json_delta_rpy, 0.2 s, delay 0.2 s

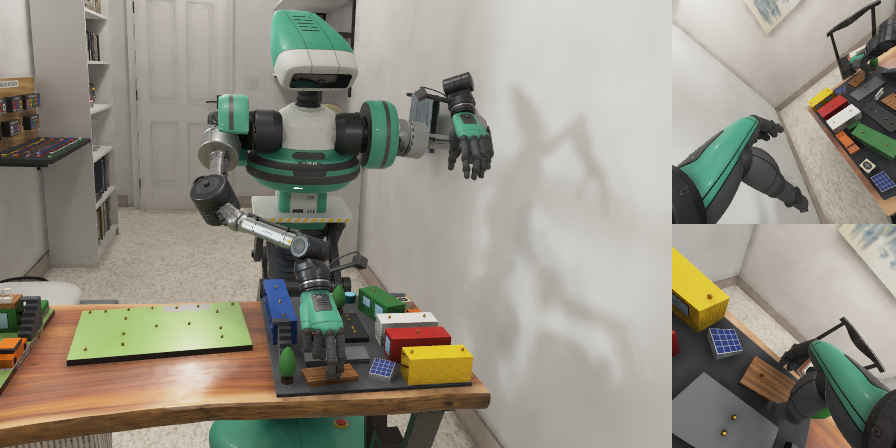R 674 -34 801, -1 0 -100, 99 12 -1, 57, tips 15 11 124, 24 83 126, 6 83 125, -10 40 66, -22 39 60. L 360 328 1125, 0 -1 -100, -100 1 0, 96, tips 15 12 123, 21 -106 124, 4 -106 125, -13 -107 122, -28 -104 102. Base. Camera 1654 -231 1336, -95 19 -25, 19 98 5

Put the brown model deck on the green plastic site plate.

{"right": {"position": {"x": 0.3, "y": 1.5, "z": -3.2}}}
